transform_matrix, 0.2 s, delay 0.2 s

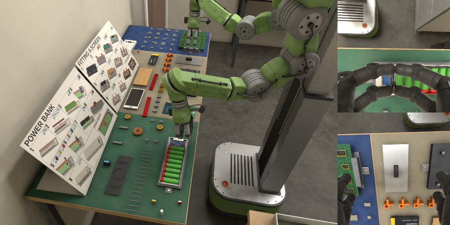R 449 -337 136, 0 0 -100, 0 100 0, 126, tips 18 -74 147, 18 74 147, -18 74 147, -18 -74 147. L 395 339 92, -22 8 -97, 1 100 8, 0, tips 19 8 130, 18 -5 130, -18 -9 132, -18 10 132. Base. Camera 350 1054 899, 12 -71 -69, -98 -17 1
right matrix: -1.000 0.001 -0.004 0.449 0.001 1.000 0.002 -0.337 0.004 0.002 -1.000 0.136; gripper: 0.126; thumb: 0.018 -0.074 0.147; index: 0.018 0.074 0.147; middle: -0.018 0.074 0.147; ring: -0.018 -0.074 0.147
left matrix: -0.975 0.008 -0.221 0.395 -0.009 0.997 0.077 0.339 0.221 0.077 -0.972 0.092; gripper: 0.000; thumb: 0.019 0.008 0.130; index: 0.018 -0.005 0.130; middle: -0.018 -0.009 0.132; ring: -0.018 0.010 0.132
base: 0.000 0.000 0.000

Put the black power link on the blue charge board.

right matrix: -1.000 0.000 -0.003 0.446 0.000 1.000 0.001 -0.334 0.003 0.001 -1.000 0.138
left matrix: -0.975 0.008 -0.220 0.392 -0.009 0.997 0.076 0.341 0.220 0.077 -0.973 0.092; thumb: 0.019 0.007 0.129; index: 0.018 -0.004 0.129; middle: -0.018 -0.004 0.129; ring: -0.018 0.005 0.129
